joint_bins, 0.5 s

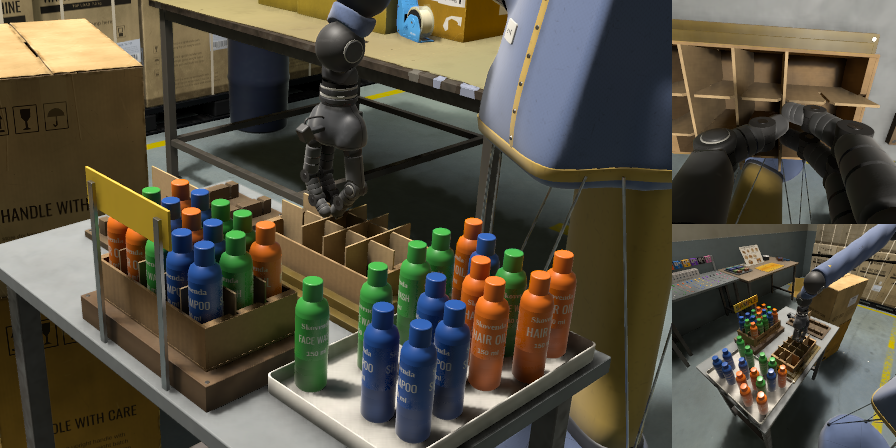R joints 121 -10 -114 100 -56 25 -99, 587 290 125, 0 0 -100, 50 -87 0, 0, tips 0 -6 175, 15 6 177, -15 5 177. Torso joints 607. Base. Camera 917 1640 706, -22 -89 -40, -97 23 3

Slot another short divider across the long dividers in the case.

135 133 135 128 122 137 133 0 128 120 130 128 135 129 128 136 129 128 128 128 128
